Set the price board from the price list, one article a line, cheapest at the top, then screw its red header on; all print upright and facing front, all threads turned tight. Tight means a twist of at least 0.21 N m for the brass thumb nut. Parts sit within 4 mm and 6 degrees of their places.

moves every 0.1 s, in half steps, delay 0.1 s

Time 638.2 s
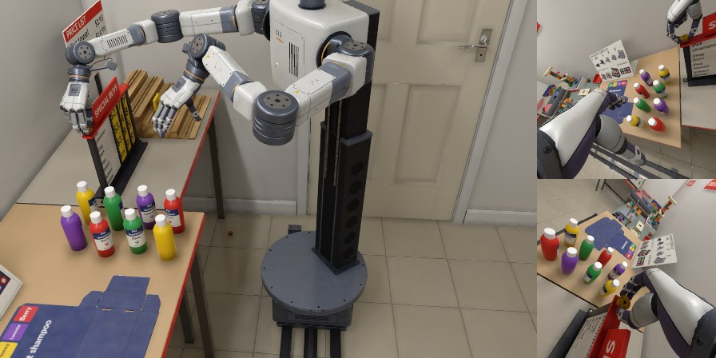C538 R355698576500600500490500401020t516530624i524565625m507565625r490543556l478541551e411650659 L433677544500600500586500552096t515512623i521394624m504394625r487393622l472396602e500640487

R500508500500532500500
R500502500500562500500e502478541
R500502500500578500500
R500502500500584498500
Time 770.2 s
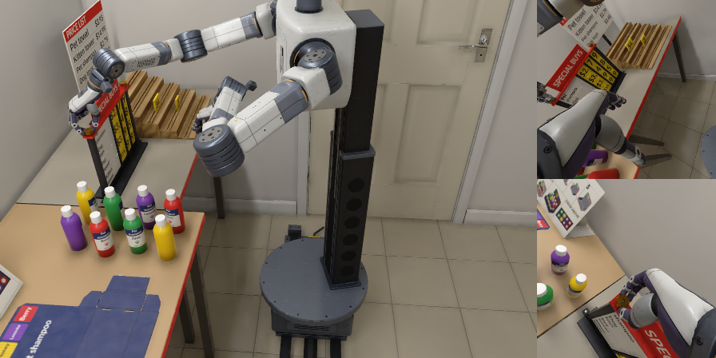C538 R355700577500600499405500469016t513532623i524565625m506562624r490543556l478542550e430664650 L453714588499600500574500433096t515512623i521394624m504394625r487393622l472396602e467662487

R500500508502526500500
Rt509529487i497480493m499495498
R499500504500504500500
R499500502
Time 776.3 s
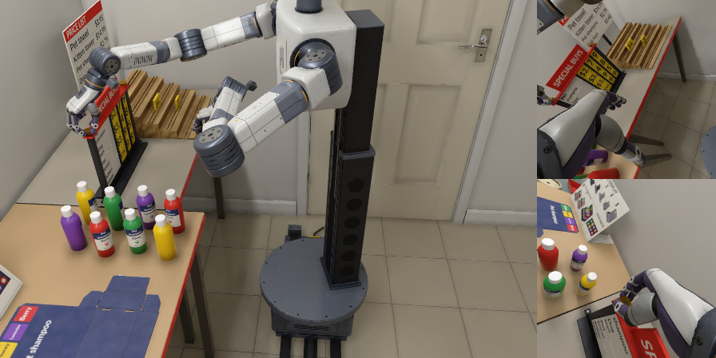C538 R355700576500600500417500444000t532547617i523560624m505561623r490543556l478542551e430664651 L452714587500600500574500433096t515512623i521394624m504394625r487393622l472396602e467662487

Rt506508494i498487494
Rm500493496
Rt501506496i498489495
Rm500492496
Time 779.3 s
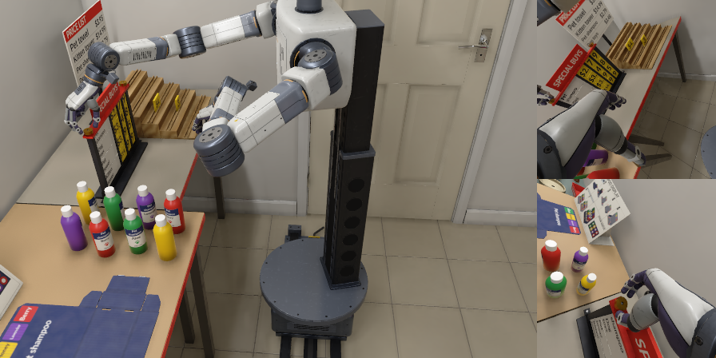C538 R355698576500600500419500441031t516525624i524572625m507571625r490540565l479539559e429662651 L453714588499600500574500433096t515512623i521394624m504394625r487393622l472396602e467662487

R498518500t499496501i500501501m500501501r500500501l500500501
Ri501501501
Rt500493502
Rt500494501r500500501
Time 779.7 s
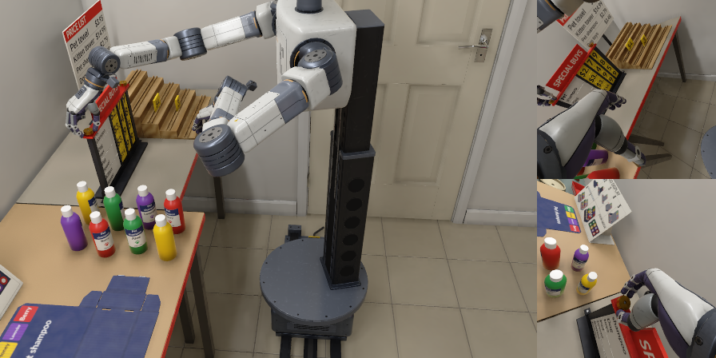C538 R355700576500600500419500441032t515525624i524572626m507571625r490540565l479539559e430663651 L453714588499600500574500433096t515512623i521394624m504394625r487393622l472396602e467662487

R500504502
Rt500496501
Rt500505501i500492500m500494500
Rt501504499i500496499m500498499
Rt502518495i499490497m499491497r500500498l500500498
Rt503533488i498484495m499485494r500500497l500500497
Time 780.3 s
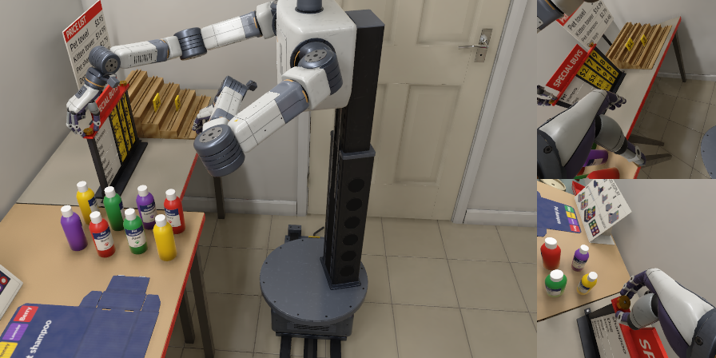C538 R355700577500600500419500441028t515524625i524567626m507568625r490540566l479539560e430663651 L453714588499600500574500433096t515512623i521394624m504394625r487393622l472396602e467662487

Rt505539482i497479493m499480492r500500497l501500497
Rm500483493r500500497l501501497
Rr500500497
Rr500500497l500500498
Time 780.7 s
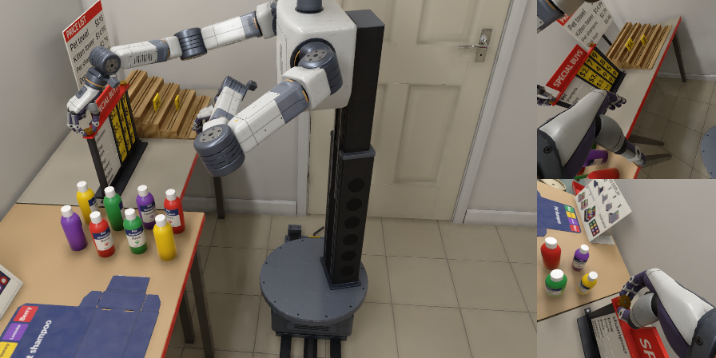C538 R355700577500600500419500441017t516532623i525564625m506564624r490540563l479540556e430663651 L453714588499600500574500433096t515512623i521394624m504394625r487393622l472396602e467662487

Ri496481493m499483493r500500497l500500498
Rl500500498
Rt504535483r500501497l500501498
hold
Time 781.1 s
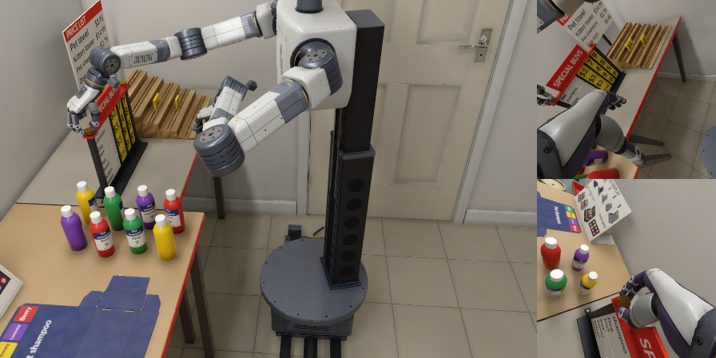C538 R355700577500600500419500441017t516532623i524564625m506564624r490540559l479540553e430663652 L453714588499600500574500433096t515512623i521394624m504394625r487393622l472396602e467662487

Rt504533484i497482493m500485493l500501498
Rr500501499
Rt503533485i497483494l500501499
Rt503532485r499501499
Rr499501499
Rr499502499
R498504500500508500500t503532486m500486494
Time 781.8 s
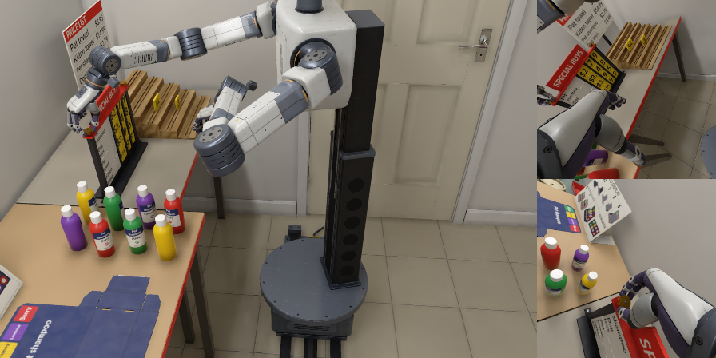C538 R355700577500600500419500441017t516532623i525564625m506564624r490542556l478542551e430663652 L453714588499600500574500433096t515512623i521394624m504394625r487393622l472396602e467662487

R498504500500522500500
R498504500500534500500
R499504502500540498500
R499504502501542498500
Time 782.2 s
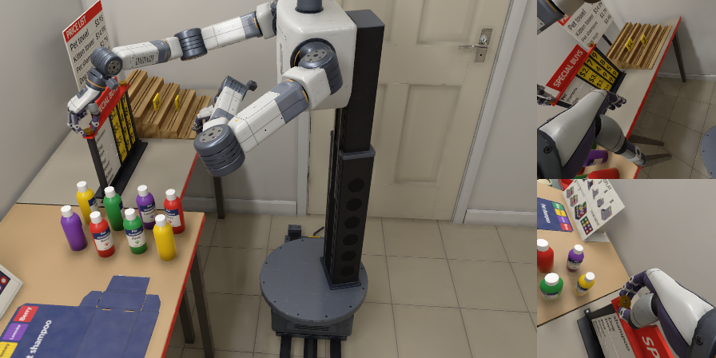C538 R355700576499600500413499451018t513532623i525563625m507565624r489543556l478542551e430664651 L453714588499600500574500433096t515512623i521394624m504394625r487393622l472396602e467662487

R497504505502542500500t508531486i496485494m499484493
R498504507502534500500t510530487i496486495
R498504507500520500500
Rt514530487i497485495
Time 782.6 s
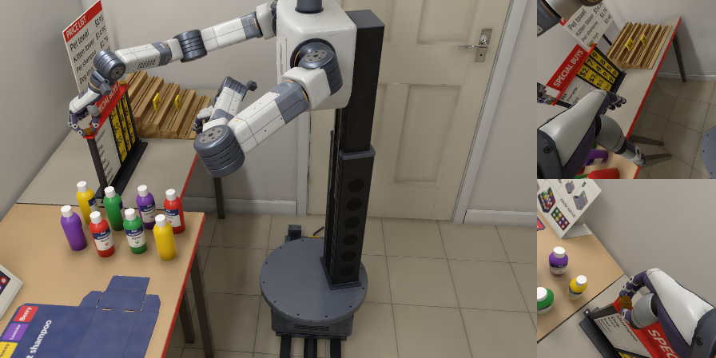C538 R355700576500600500403500475017t508532623i524563625m507566625r489543556l478542551e430664648 L453714587499600500574500433096t515512623i521394624m504394625r487393622l472396602e467662487

hold
R498504507
R499504504502504500500
R499504504502512500500t513530487i496484494m498486494
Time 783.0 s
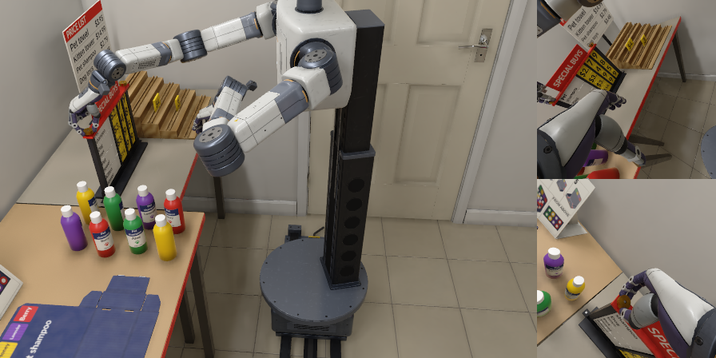C538 R355700577499600499402499478017t511532623i525564625m507564624r489543556l478542551e430664648 L453714588499600500574500433096t515512623i521394624m504394625r487393622l472396602e467662487

R499502504501520498500t513529487
R499502502501524498500
R500502502502524500500t514529488
R500502502502518500500m500488495
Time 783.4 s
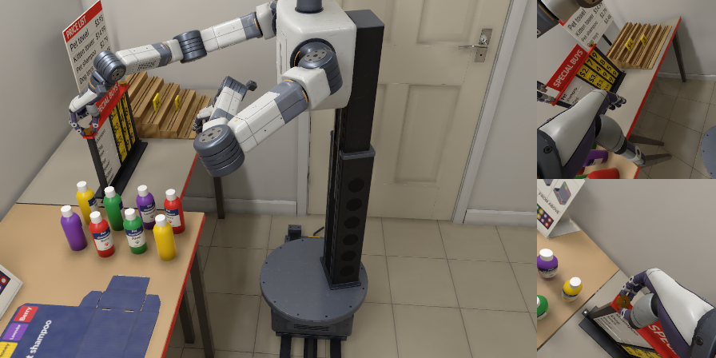C538 R355700577500600500401500488017t511532623i525564625m506563624r489543556l478542551e430663646 L453714588499600500574500433096t515512623i521394624m504394625r487393622l472396602e467662487

hold
Rm500492497
hold
Rt514527488i496483494m500493497
Rt508514495i498491497m500496498
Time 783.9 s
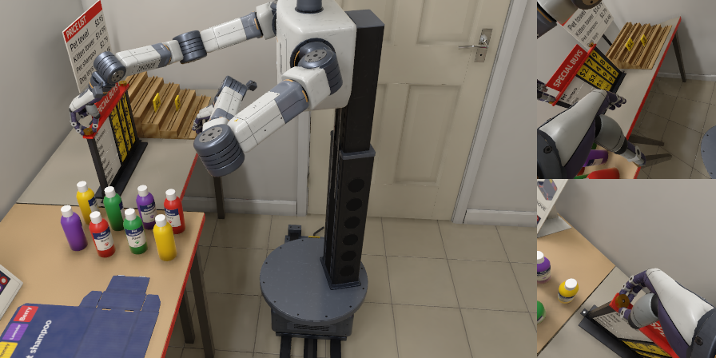C538 R355700577500600500400500495016t512532623i525565625m506561623r489543556l478542551e430663645 L453714588499600500574500433096t515512623i521394624m504394625r487393622l472396602e467662487

Rt499500500i500499500m501500500
Rt500498500i500502500m500502500
Rt500496500i500504500m500504500
Rt502489500i500510500m500511501r500499502l500499501
Rt503474500i499523500m500527501r501496504l501498505
Rt502480501i498516500r500499505l500499503
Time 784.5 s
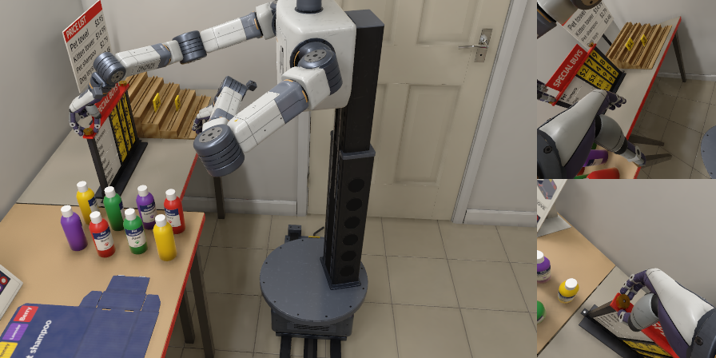C538 R355700577500600500400500496033t513524623i526573625m506570624r490542557l478541552e430663644 L453714588499600500574500433096t515512623i521394624m504394625r487393622l472396602e467662487

Rt502488500m500512500r500499503l501499505
Rr500501504l501499504
Rt501500500m500498501
Rr500501503l500499502
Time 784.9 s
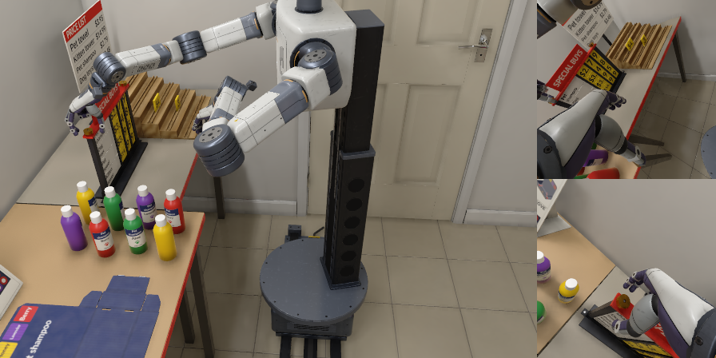C538 R355700577500600500400500496065t515507624i524586625m506587625r490541562l479540557e430663644 L453714588499600500574500433096t515512623i521394624m504394625r487393622l472396602e467662487

R500498498r500500502l500500502
hold
R499496496r500499501
R499480496500496500500r500499501
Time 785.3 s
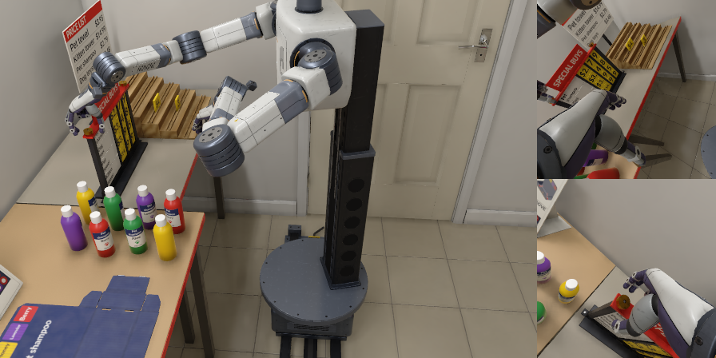C538 R355700577500600500400500496064t515507624i524586625m506586626r490541565l478539560e430663644 L453714588499600500574500433096t515512623i521394624m504394625r487393622l472396602e467662487

R499452496500492500500e493472506
R509426502498488500500
R525410508500486500500
R550420520500488500500
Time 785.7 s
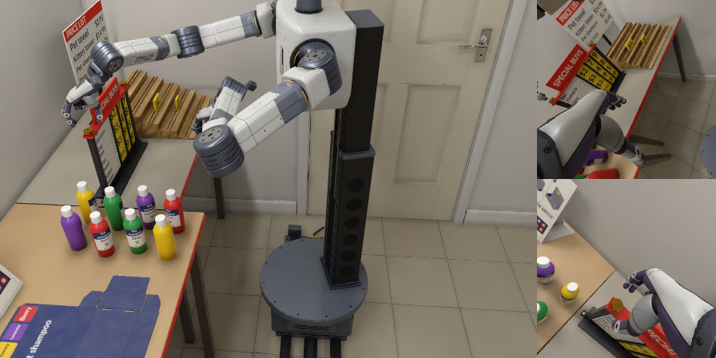C538 R356690576500600500400500490064t515507624i524586625m506586626r490540566l478539560e429659645 L453714587500600500574500433096t515512623i521394624m504394625r487393622l472396602e467662487

R579446536500492500500
R598474547e507518587
R606486552e510516582
R608488551
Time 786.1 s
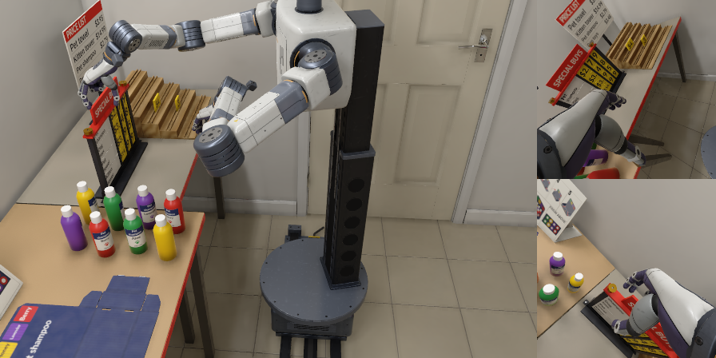C538 R372680584499600500401499485064t515507624i524586625m506586626r490540566l478539560e429659658 L453714588499600500574500433096t515512623i521394624m504394625r487393622l472396602e467662487

R610488551
R600488545
R582490539
R556494527
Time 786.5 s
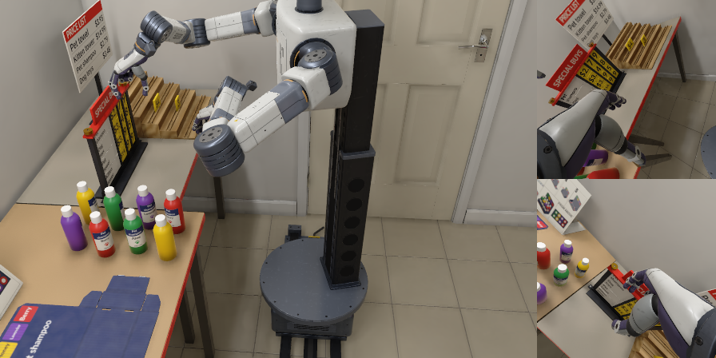C538 R392677593499600500401499485064t515507624i524586625m506586626r490540566l478539560e432662671 L453714588499600500574500433096t515512623i521394624m504394625r487393622l472396602e467662487

hold
R507502502
hold
hold
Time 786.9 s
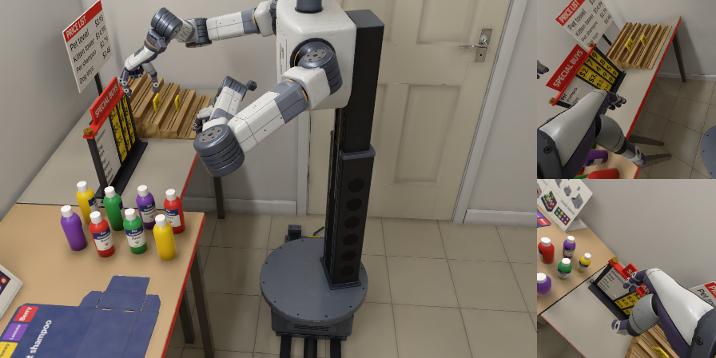C538 R397676596500600500401500485064t515507624i524586625m506586626r490540566l478539560e433663675 L453714588500600500574500433096t515512623i521394624m504394625r487393622l472396602e467662487

hold
hold
hold
hold
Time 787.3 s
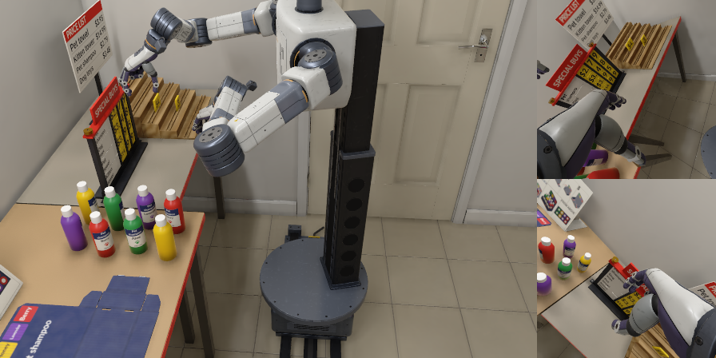C538 R397677596500600500401500485064t515507624i524586625m506586626r490540566l478539560e433663675 L453714588499600500574500433096t515512623i521394624m504394625r487393622l472396602e467662487

hold
hold
hold
hold
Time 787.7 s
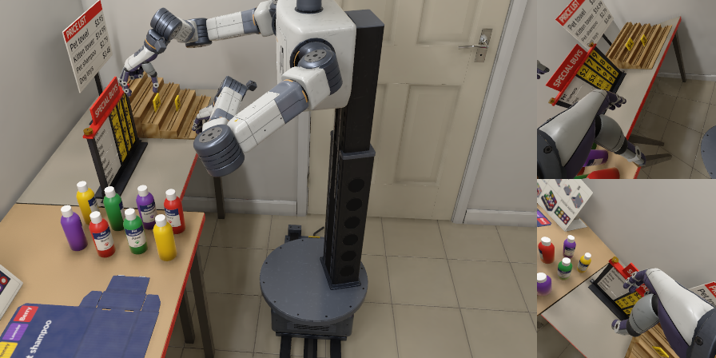C538 R397677596500600500401500485064t515507624i524586625m506586626r490540566l478539560e433663675 L453714588499600500574500433096t515512623i521394624m504394625r487393622l472396602e467662487

done
